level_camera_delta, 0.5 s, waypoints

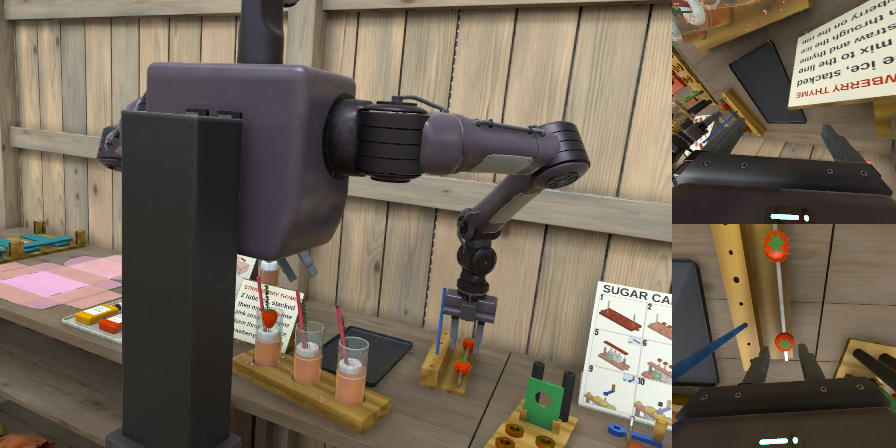R 329 474 1097, 1 100 3, 94 0 -35, 41. L -59 385 1263, 57 82 -7, -47 39 79, 110. Base. Camera 570, 1 19 98, 100 -7 0

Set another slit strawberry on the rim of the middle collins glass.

R502536500500499500500 L500500500 B500500500
